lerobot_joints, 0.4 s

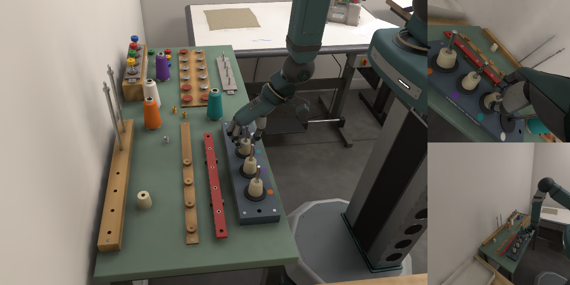R joints -1 46 134 -37 0, 479 21 903, 0 0 -100, 100 1 0, 22, tips 15 31 125, 23 69 125, 4 68 124. Torso joints 772. Base. Camera 669 683 1513, -11 -74 -67, -99 14 0
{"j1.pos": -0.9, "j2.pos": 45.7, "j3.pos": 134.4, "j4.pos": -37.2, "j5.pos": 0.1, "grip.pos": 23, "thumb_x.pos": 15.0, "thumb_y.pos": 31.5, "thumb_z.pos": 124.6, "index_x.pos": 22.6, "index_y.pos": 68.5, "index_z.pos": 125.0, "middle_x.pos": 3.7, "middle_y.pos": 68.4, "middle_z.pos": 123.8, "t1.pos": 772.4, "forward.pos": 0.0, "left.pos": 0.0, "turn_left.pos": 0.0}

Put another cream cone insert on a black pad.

{"j1.pos": -0.9, "j2.pos": 45.7, "j3.pos": 134.4, "j4.pos": -37.2, "j5.pos": 0.1, "grip.pos": 33, "thumb_x.pos": 15.0, "thumb_y.pos": 25.4, "thumb_z.pos": 125.1, "index_x.pos": 22.7, "index_y.pos": 74.2, "index_z.pos": 125.2, "middle_x.pos": 3.6, "middle_y.pos": 74.2, "middle_z.pos": 124.2, "t1.pos": 772.4, "forward.pos": 0.2, "left.pos": 0.0, "turn_left.pos": 0.0}
